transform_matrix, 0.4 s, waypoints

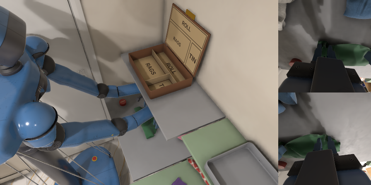R 608 -37 35, -13 0 -99, 0 -100 0, 22. L 606 136 35, -13 0 -99, -1 -100 0, 22. Base. Camera 303 -669 1196, 20 63 -75, 93 -36 -5
right matrix: 0.991 -0.003 -0.134 0.608 -0.003 -1.000 0.000 -0.037 -0.134 0.000 -0.991 0.035; gripper: 0.022
left matrix: 0.991 -0.007 -0.133 0.606 -0.007 -1.000 0.002 0.136 -0.133 -0.001 -0.991 0.035; gripper: 0.022
base: 0.000 0.000 0.000

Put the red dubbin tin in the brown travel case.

right matrix: 1.000 -0.004 0.029 0.623 -0.004 -1.000 0.001 -0.043 0.029 -0.001 -1.000 0.045
left matrix: 1.000 -0.006 -0.004 0.622 -0.006 -1.000 0.002 0.141 -0.004 -0.002 -1.000 0.045
